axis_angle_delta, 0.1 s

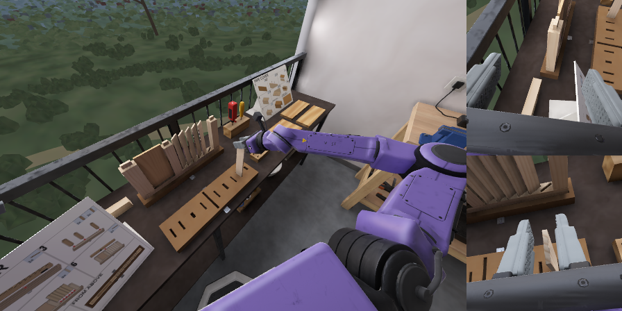R 554 -247 1042, 74 33 -58, 39 -92 -3, 28. L 489 396 1179, 52 -69 -49, -84 -53 -15, 94. Base. Camera 123 -32 1483, 62 -27 -73, -40 -92 0

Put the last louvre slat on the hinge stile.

right position: 0.0 0.0 -0.8; rotation: -0.29 -0.64 0.71 0.7
left position: 0.0 0.0 0.0
base: 0.0 0.0 0.0
